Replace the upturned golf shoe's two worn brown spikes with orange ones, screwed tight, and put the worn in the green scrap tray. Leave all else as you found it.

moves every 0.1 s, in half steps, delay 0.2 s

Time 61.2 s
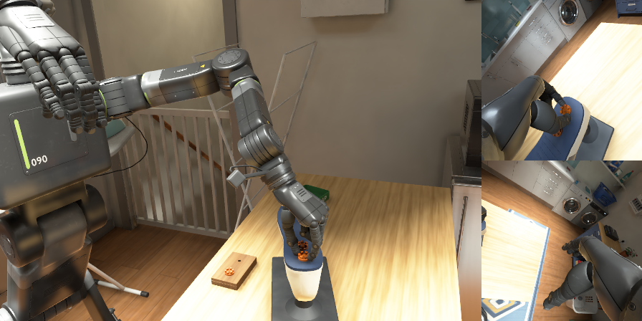C521 R441531382500600500578500438096t515488623i521606624m504606625r487607622l472604602e365523362 L522616424500600500428500570007t515469624i516437625m507455563r490457556l478458551e495542512

L505508497502566500500e508544538
L505508497502566502500e509562532
L507508497502566502500e502568525
L507506497502574500500e497570506
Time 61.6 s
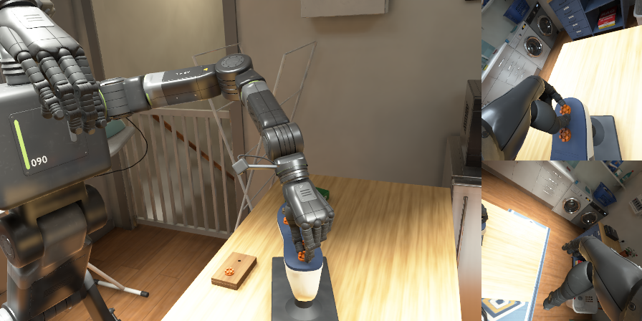C521 R441531382500600500578500438096t515488623i521606624m504606625r487607622l472604602e365523362 L522616424501600500469500595008t514469624i515437625m507455563r490457556l478458551e497548516

L507506497500586500500e494568477
L507508497500588502500t501495498i501507498e489556454
L507508495500574502500t500499500i500502500
L509506495502548500500t499500500i500499500
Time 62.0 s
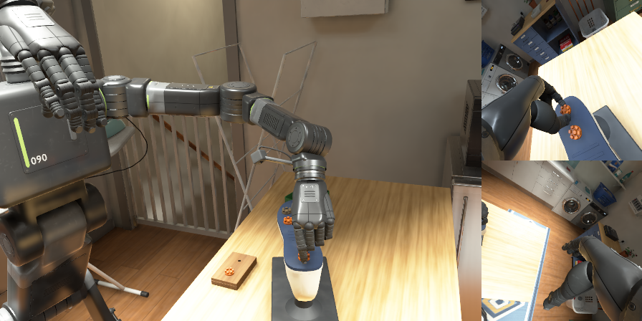C521 R441531382500600500578500438096t515488623i521606624m504606625r487607622l472604602e365523362 L522616424501600500520500598008t515469624i516438625m507455563r490457556l478458551e496563512

L509506495502508500500t499501500i500498500
L507506497502470500500t499501500i500498500
L504504499502436500500t500502500i500497500
L504502501500418500500i500498500
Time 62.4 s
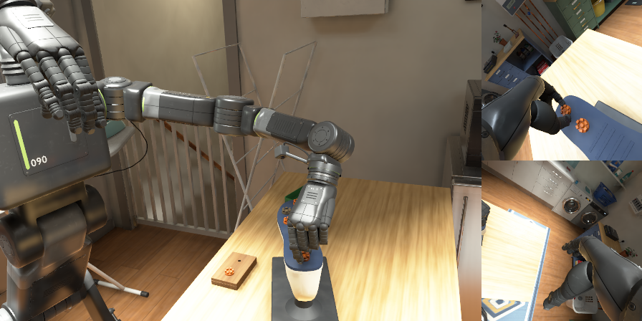C521 R441531382500600500578500438096t515488623i521606624m504606625r487607622l472604602e365523362 L522616424501600500551500586010t515471624i515436625m507455563r490457556l478458551e493567501

L504502499498414502500
L503500496498420502500e511462573
L503502494500422502500
L503502494500420500500e504474535
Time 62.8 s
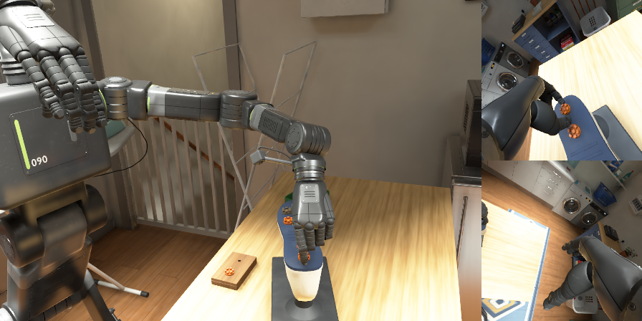C521 R441531382500600500578500438096t515488623i521606624m504606625r487607622l472604602e365523362 L522616425501600500503499600014t515472624i515433625m507455563r490457556l478458551e496566516

L503504496500416500500
L505502497500412500500
L505500495500404500500
L505502495500394500500
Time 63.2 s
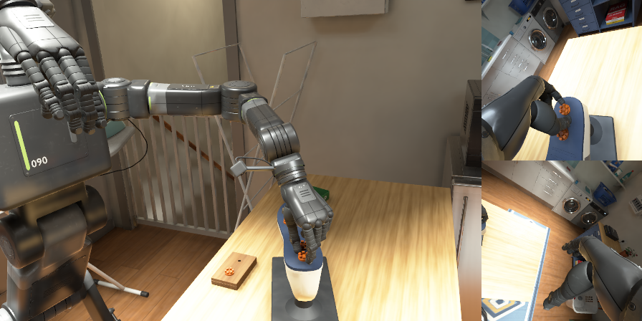C521 R441531382500600500578500438096t515488623i521606624m504606625r487607622l472604602e365524362 L522616424500600501449500586014t515473624i515433625m507455563r490457556l478458551e497562519

L505502495500390500500i500501500
L505504495500386500500e486494425
L505504497502382500500m500500501r500500501l500500501
L503504494502380500500t500501500m500501505r500500503l500502503
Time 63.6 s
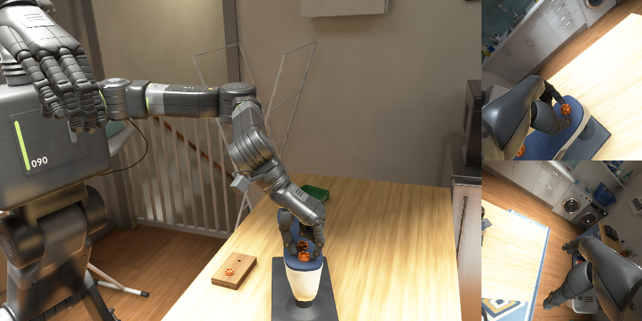C521 R441531382500600500578500438096t515488623i521606624m504606625r487607622l472604602e366524362 L522616424500600500405500533013t515473624i515433625m507455563r490457556l478458551e496562509

L503506494502382500500i500499500m500500506r500501503l501503504
L503506492502386500500t501497500i500503500m500501510r500502509l501503507e454500408
L503508494502410502500t501495500i500504500e461498429
L503506492502440502500t500496500i500505500r500501505
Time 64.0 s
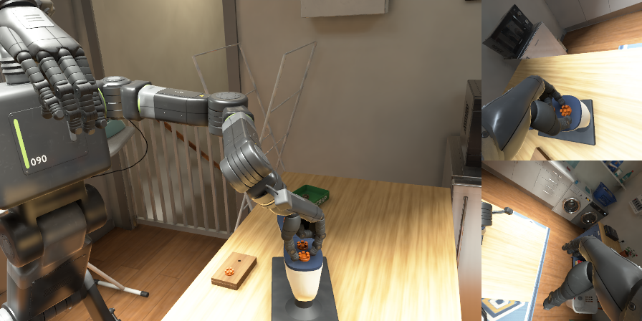C521 R441531382500600500578500438096t515488623i521606624m504606625r487607622l472604602e365523362 L522616424500600499412500453014t515473624i515433625m507456567r490458559l478460554e489564488

L505506493502470502500t500501500i500501500
Lt501496499i501505499m500500499r500500499
Lt501491498i501510497m500500497r500500497l500499498
L505506493500500500500i501509497l501500497
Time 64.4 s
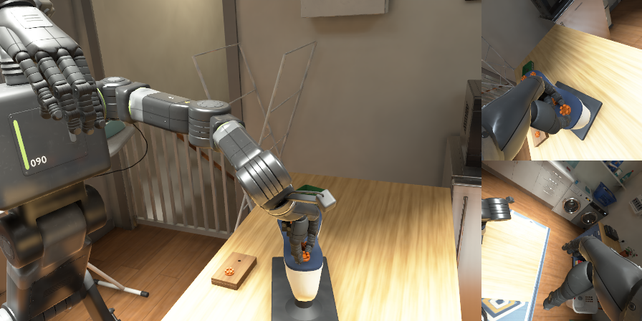C521 R441531382500600500578500438096t515488623i521606624m504606625r487607622l472604602e365523362 L522616424500600500443500418010t515471624i515435626m507457574r490460566l479461559e480564473

L505506493t500493498i501507498m500500497r500500497l501499497
Lm500500497r500500497l501499497
Lm500500497r500500497
Lm500500497r500500497l500500498
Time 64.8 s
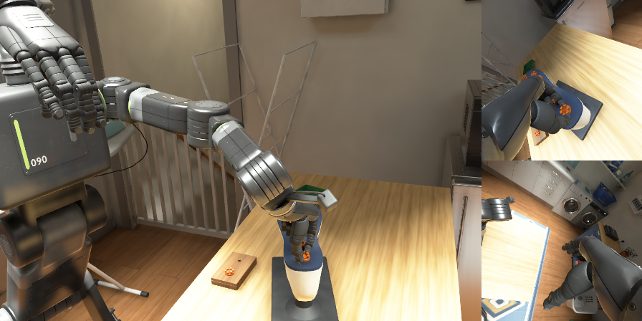C521 R441531382500600500578500438096t515488623i521606624m504606625r487607622l472604602e365523362 L522616424501600500443500418008t515469624i515437625m507457571r490460563l479461557e480564473

hold
L507506495m500500497r500499498l500499498
hold
hold
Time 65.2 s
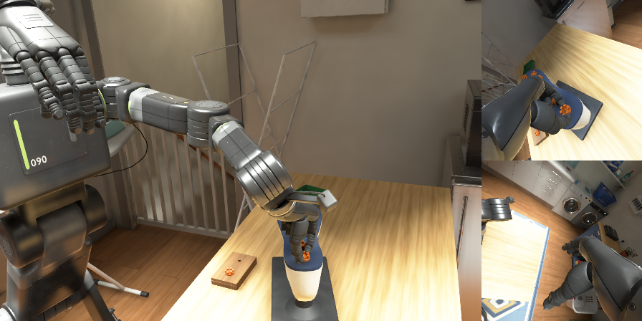C521 R441531382500600500578500438096t515488623i521606624m504606625r487607622l472604602e365523362 L522616424501600500443500418008t515469624i516437625m507456567r490460559l479460554e480564473

L507506495502516500500m500499498r500499499
L505506497502536500500i501507498
L504506499500562502500t500493498i501508498r499499499l500499499
L504506499500586502500r499499499e561488609
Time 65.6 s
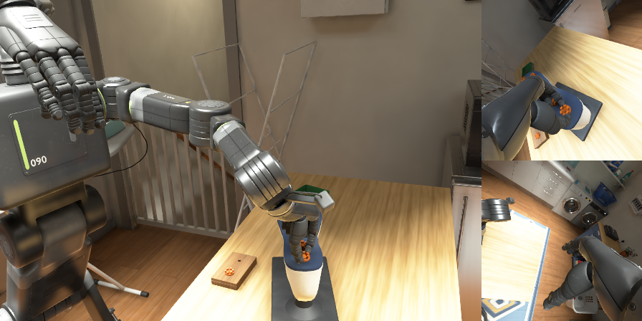C521 R441531382500600500578500438096t515488623i521606624m504606625r487607622l472604602e365523362 L522616424501600500437501422008t515470624i516437625m507456564r490458558l479459552e481564474

L504506499500602502500t500491498i501509498r500499499
L504506499500612502500t500489497i501510497m500500499r500499499l500500499
L504506499500618502500t500488497i502511497e542482626
L502506498500618500500i502512496
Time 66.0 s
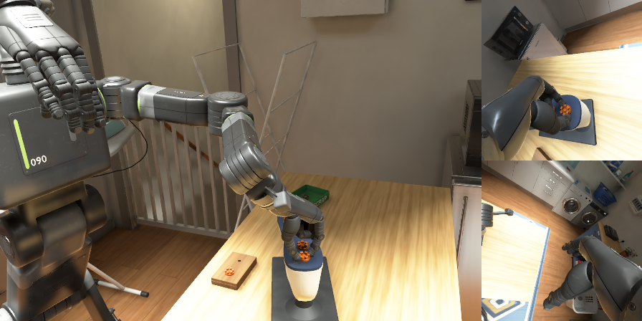C521 R441531382500600500578500438096t515488623i521606624m504606625r487607622l472604602e365523362 L522616424500600500404500473008t516470624i516437625m507455564r490457557l478458552e490563491

L502506498500618500500t499488497
L502506498500616502500e514490603
L504506499500604502500e508484576
L504506499500592502500
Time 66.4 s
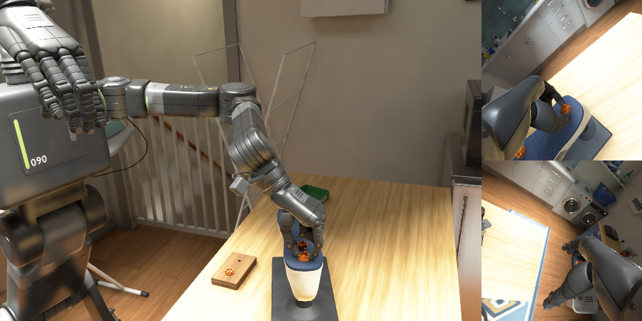C521 R441531382500600500578500438096t515488623i521606624m504606625r487607622l472604602e365523362 L522616424501600501414500552007t516468624i516437625m507455563r490457556l478458551e496562511

L504506499500582502500
L504506499498578502500
L507506497500578502500
L507506497500580500500t502491497r500500499
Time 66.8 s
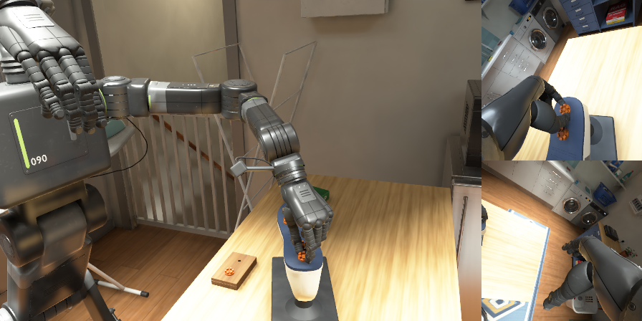C521 R441531382500600500578500438096t515488623i521606624m504606625r487607622l472604602e365523362 L522616424500600501462500592007t514467624i515436625m507455563r490457556l478458551e497561519

L507506497500584500500
L507506495500588500500e493530456
L509506495502582500500t501495499i501507498
L509506493502566500500t500499500i500499500
